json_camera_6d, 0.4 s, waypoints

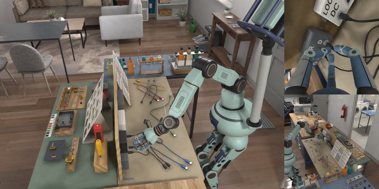R -34 291 1377, -77 55 33, 64 61 47, 13, tips 0 -10 144, 16 7 147, -15 8 147. Base. Camera 1965, -2 -82 -57
{"arm": {"position": [-0.034, 0.291, 1.377], "rotation": [-0.064, -0.571, 0.818, 0.639, 0.606, 0.473], "gripper": 0.013, "thumb": [0.000, -0.010, 0.144], "index": [0.016, 0.007, 0.147], "middle": [-0.015, 0.008, 0.147]}, "base": [0.000, 0.000, 0.000]}

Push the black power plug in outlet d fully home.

{"arm": {"position": [-0.035, 0.292, 1.377], "rotation": [-0.057, -0.574, 0.817, 0.648, 0.601, 0.467], "gripper": 0.010, "thumb": [0.000, -0.010, 0.147], "index": [0.009, 0.005, 0.147], "middle": [-0.010, 0.005, 0.147]}, "base": [0.000, 0.000, 0.000]}
